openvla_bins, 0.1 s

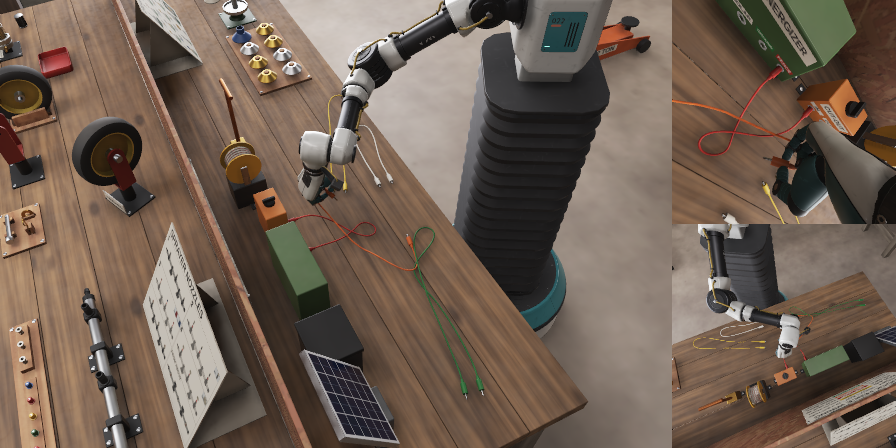R -17 -87 1616, 50 9 86, -69 65 33, 2, tips 18 34 106, 19 58 108, 7 45 64, -10 42 57, -22 42 52. Base. Camera 1313, -5 -63 -78

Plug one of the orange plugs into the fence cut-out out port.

126 130 128 129 134 148 0 128 128 128 128 128 128 128 128 128 128 128 128 128 128 128 128 128 128
